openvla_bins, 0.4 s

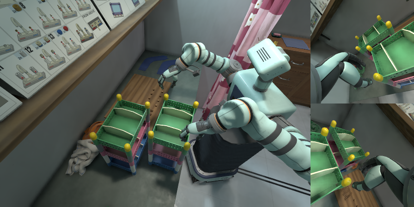R 61 -86 740, -6 67 74, -99 4 -12, 37, tips 12 15 105, 20 64 105, 6 64 105. L 136 129 557, -3 65 76, 100 0 4, 37, tips 12 -14 105, 20 -64 105, 5 -64 105. Base. Camera 935, 3 -65 -76

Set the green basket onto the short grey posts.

129 106 102 128 128 128 156 128 123 128 128 133 128 128 133 128 129 106 102 128 128 128 157 128 132 128 128 123 128 128 123 128 128 128 128
